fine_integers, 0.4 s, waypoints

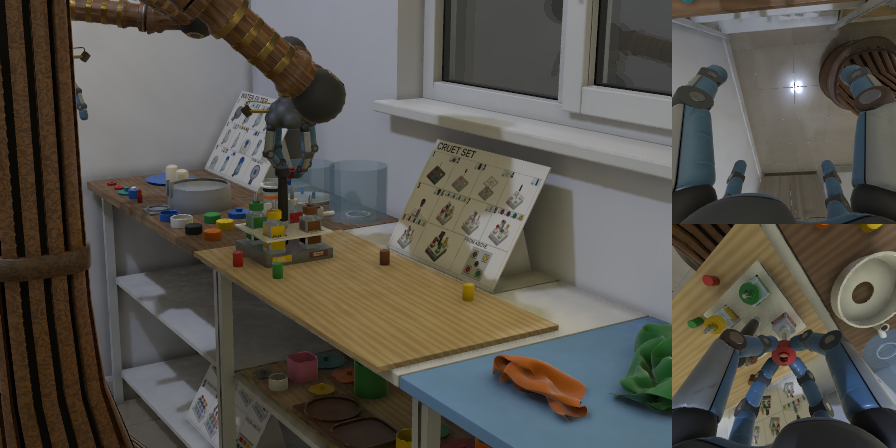R 551 88 206, 0 0 -100, 99 13 0, 29, tips 0 -25 178, 25 0 177, 0 24 177, -24 0 177. L 111 655 309, 0 0 -100, 66 -75 0, 195, tips 0 110 179, 110 0 179, 0 -110 179, -110 0 179. Base. Camera -548 -2062 698, 48 84 -25, 87 -49 0
55116,8847,20576,20662,23623,10,2890,0,-2482,17757,2455,-15,17738,37,2368,17726,-2397,44,17732,11055,65517,30930,-29368,-11042,-2,19540,0,10971,17885,10970,3,17886,-3,-10982,17879,-10981,0,17880,0,0,0

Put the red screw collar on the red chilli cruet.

55092,8815,18630,20665,23653,-10,1397,0,-1787,17413,1367,-16,17239,32,1303,17195,-1313,37,17194,11096,65497,30934,-29369,-11042,-2,19540,0,10971,17885,10970,3,17886,-4,-10982,17879,-10981,-1,17880,0,5,1
